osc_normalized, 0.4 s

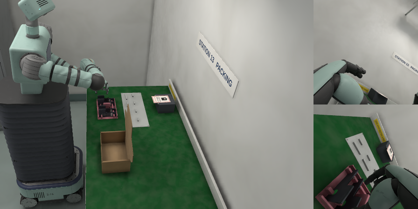R 383 5 95, -8 -30 -95, 100 -1 -8, 37, tips 13 5 105, 13 73 106, 6 36 62. L 332 247 97, 41 -91 4, -82 -38 -42, 81, tips 13 10 103, 18 -89 104, 3 -89 105. Base. Camera 336 -1483 1123, 22 77 -59, 97 -20 11

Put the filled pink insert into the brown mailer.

[0.110, -0.226, 0.023, 0.373, -0.120, 0.026, 0.08, 0.000, 0.000, 0.000, 0.000, 0.000, 0.000, 0.000, 0.000, 0.000, 0.000, -0.002, 0.000, 0.000, 0.000, 0.000, -1.00, 0.000, 0.000, 0.000, 0.000, 0.000, 0.000, 0.000, 0.000, 0.000, 0.000, 0.000, 0.000]
